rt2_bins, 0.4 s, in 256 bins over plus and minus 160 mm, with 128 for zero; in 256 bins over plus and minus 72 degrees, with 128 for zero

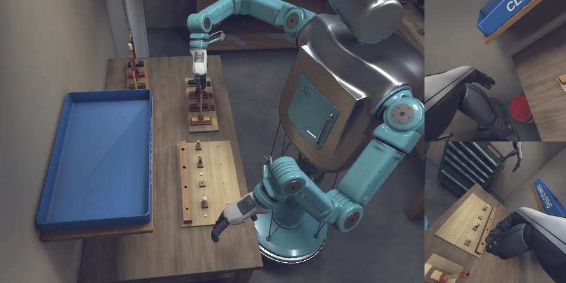R 385 -315 273, 0 0 -100, 47 88 0, 0, tips 15 39 124, 24 52 125, 6 57 125. L 537 247 292, 0 0 -100, -100 0 0, 96, tips 15 12 123, 21 -106 124, 4 -106 125. Base. Camera 782 552 1104, -30 -56 -77, -90 42 4

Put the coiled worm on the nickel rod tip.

0 106 69 130 127 129 143 254 128 125 129 128 128 129 128 128 128 128 128 128 128 128 128 0 128 128 128 128 128 128 128 128 128 128 128 128
